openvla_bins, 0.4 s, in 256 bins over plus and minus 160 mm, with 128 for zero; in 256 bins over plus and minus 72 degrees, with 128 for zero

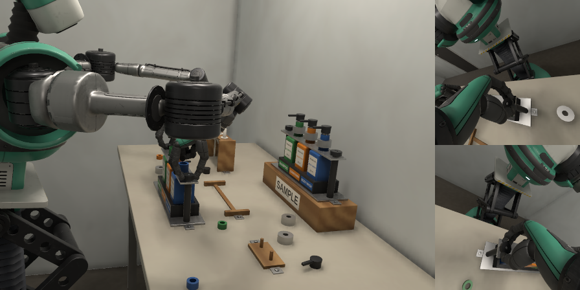R -71 73 1063, -5 96 26, -100 -6 1, 20, tips 14 29 124, 24 63 125, 7 65 125, -10 41 58, -21 40 53. L -151 -4 1320, -7 96 27, 66 -16 73, 16, tips 20 -32 123, 24 -60 125, 8 -66 125, -10 -43 56, -22 -42 51. Base. Camera 1293, 6 -96 -27

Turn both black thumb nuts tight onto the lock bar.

128 128 128 126 168 139 13 128 123 131 128 130 129 128 131 129 127 129 127 128 129 127 128 128 128 128 128 128 3 128 130 129 128 127 129 128 127 129 128 128 128 128 128 128 128 128 128
